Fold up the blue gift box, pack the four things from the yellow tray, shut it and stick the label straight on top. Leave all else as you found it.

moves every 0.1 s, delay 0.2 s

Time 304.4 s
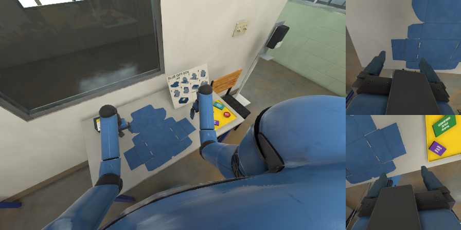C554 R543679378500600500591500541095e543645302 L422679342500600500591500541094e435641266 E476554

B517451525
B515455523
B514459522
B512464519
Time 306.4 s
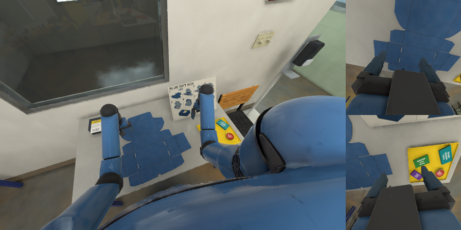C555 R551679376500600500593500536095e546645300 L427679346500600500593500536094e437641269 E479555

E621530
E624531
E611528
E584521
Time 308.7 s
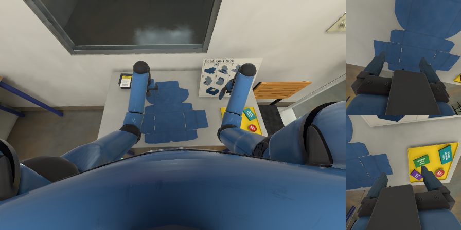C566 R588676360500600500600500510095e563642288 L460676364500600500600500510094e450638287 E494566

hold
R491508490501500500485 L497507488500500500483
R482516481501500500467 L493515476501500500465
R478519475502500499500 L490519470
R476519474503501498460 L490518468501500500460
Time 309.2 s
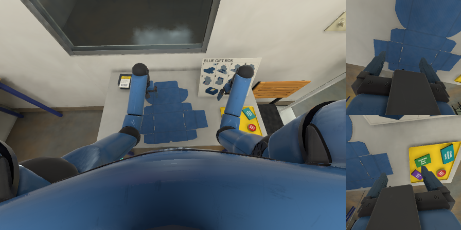C566 R583679356500600501600500510095e560644282 L459679358500600500599500510094e448641281 E494566

R476521473503501498460 L490520466500500500460
R477521473503500499460 L490521466500500500460
R477521473502500500468 L490522465500500500460
R476521473501500500466 L490522463500500500460
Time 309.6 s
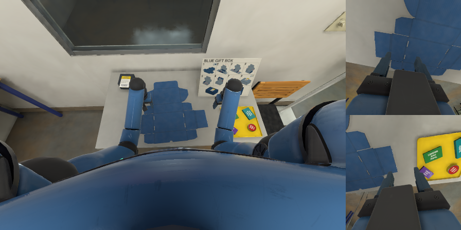C566 R573688345503600505600497509043e554649266 L454688345500600501599500510051e446647266 E494566

R476521472 L489523462500500500470
R476521472500500501486 L488523461500500500477
R475523470499500502500 L488524459
R474526469498500502500 L488525459499500500500
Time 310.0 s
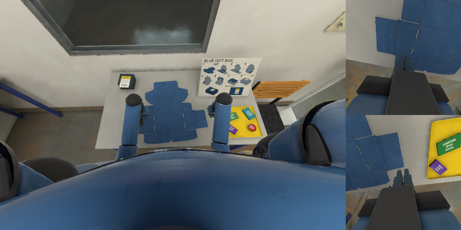C566 R562698333503600506600497509000e550650250 L449698328500600502599500510000e444650248 E494566

R475528469497499502500 L488527460
R477529470497499502500 L489528463
R483527477497500501500 L491527471499500501500
R489523485 L494523481
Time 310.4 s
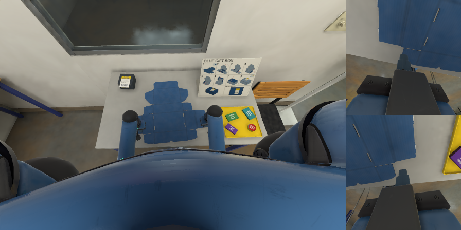C566 R551710319500600502599500510000e551649238 L444710310501600501599499510000e444649230 E494566

R495513492498500500500 L497513491
R499504498
R500500501 L500500500
hold
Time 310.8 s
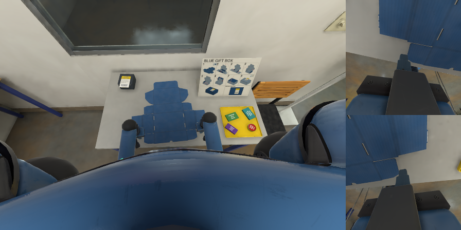C566 R548717315500600500600500510000e552648236 L442716305500600500599500510000e444648225 E494566

R500501500 L500501500
R498510499 L501511499
R496520498 L502520499500501500500
R496522498 L502522499
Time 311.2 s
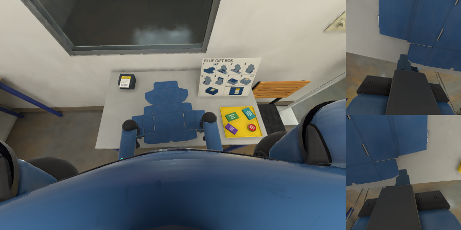C566 R548719315500600500600500510000e552649236 L442719305500600500599500510000e444649226 E494566

R497520499501501501500 L502520500
R498516500 L501517500
R498513499500500500500 L501513499
R498507499 L502507500
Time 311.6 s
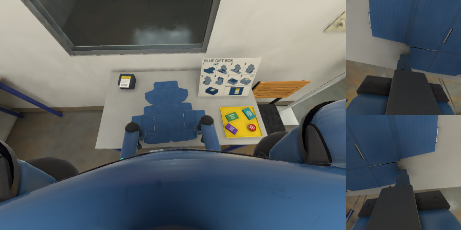C566 R547728314499600500600501509000e552649237 L443728304500600500600500509000e444649227 E494566

R497504500 L503504500
R495504500 L506504500
R492504499 L508504500
R493503499 L507503501
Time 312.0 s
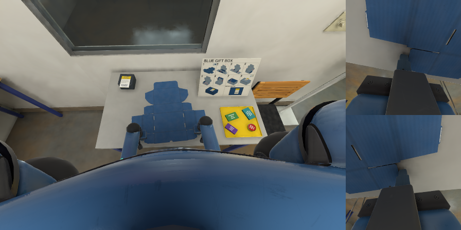C566 R546729315501600500600499510000e552649239 L444729305499600500600501509000e443649229 E494566

R495502499 L506502501
R495499499 L506499501
R495496499 L506495501
R494492500 L506491501
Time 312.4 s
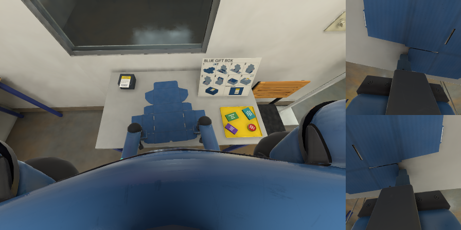C566 R545728314502600500600498509000e552649238 L444728305498600500600502509000e443649228 E494566

R494489500 L507489500
R493488499 L508488501
R492487498 L508487501
R490487498 L510487501500500497500
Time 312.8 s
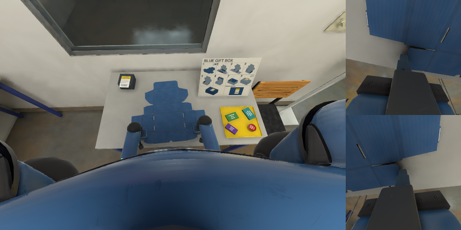C566 R545724314502600500600498509000e553649237 L445724305497600500600503509000e443649227 E494566

R488488498 L512488501
R487490498 L513489501
R488492498 L513491501
R496497499 L504497500
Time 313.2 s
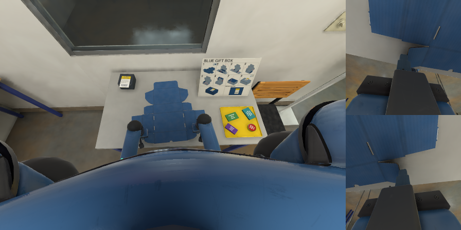C566 R542718314502600501600498509000e554648236 L448718305498600500600502510000e442649227 E494566

R506503500 L494503499
R512509501 L487509499
R514512501 L486513498
R511517501 L490517498
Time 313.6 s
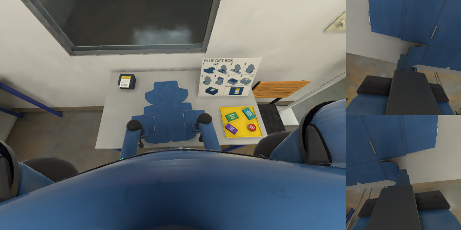C566 R544718314500600500600500509000e553648235 L446718305500600500600500509000e443649226 E494566

R506520500 L494519499
R501518500 L499518500
R497513500 L503514501
R494506500 L506506501
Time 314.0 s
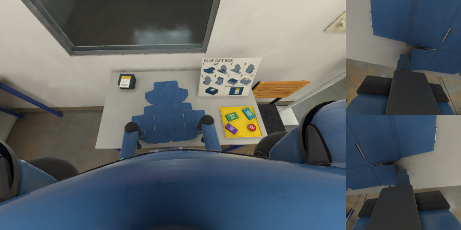C566 R547727314500600500600500509000e552649237 L443727304500600500600500509000e444649227 E494566

R492498499 L508498501
R491488499 L509488500
R489482498 L511481500
R488482498 L512482501
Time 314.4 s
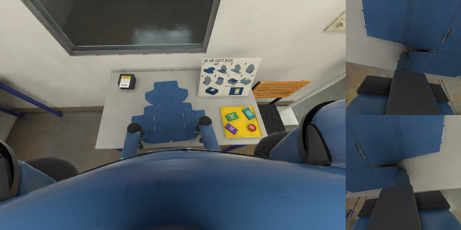C566 R544726314500600500600500509000e553649237 L446726305500600500600500509000e443649227 E494566

R487485498 L513486501
R485487498 L515487501
R483488498 L517488502
R481490498 L519490502
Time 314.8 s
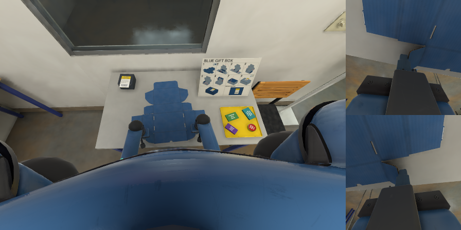C566 R539718314500600500600500509000e554648236 L451718305500600500600500509000e442649227 E494566

R479492498 L521492502
R478495498 L523494502
R477497497 L523497503
R478502497 L522502503
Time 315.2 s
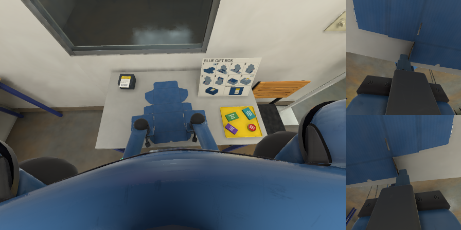C566 R530715313500600500600500509000e556649238 L460715306500600500600500509000e440649229 E494566

R479506498 L521506502
R480509499 L519509502
R482511499 L518512502
R485515499 L515515501
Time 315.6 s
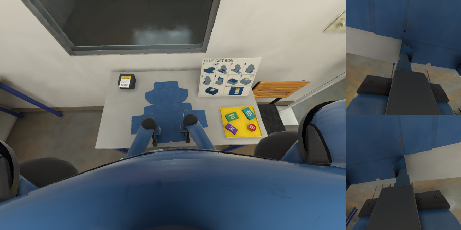C566 R520717312500600500600500509000e557649241 L469717307500600500600500509000e440650233 E494566

R488518499 L511517501
R494519499 L506519501
R498517499 L502518500
R500510500 L500510500
